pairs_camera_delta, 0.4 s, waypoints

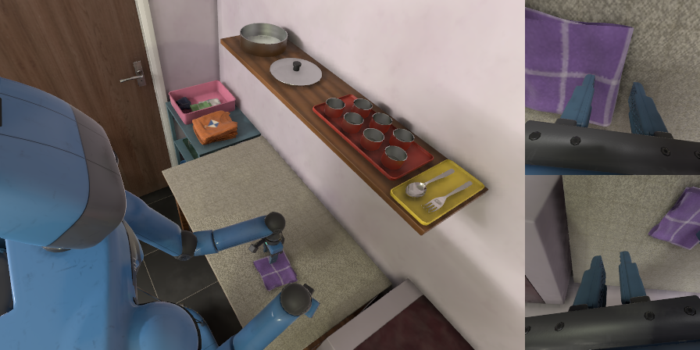R 137 403 961, 24 40 88, -79 -44 42, 20. L 30 321 1214, -6 69 72, -41 -67 61, 44. Base. Camera 1147, 7 -66 -75

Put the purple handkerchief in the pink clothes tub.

R: position x=+0 y=+0 z=+0 | L: position x=-2 y=+10 z=+12 grip=-4 | base forward=+0 left=+0 turn_left=+0.0
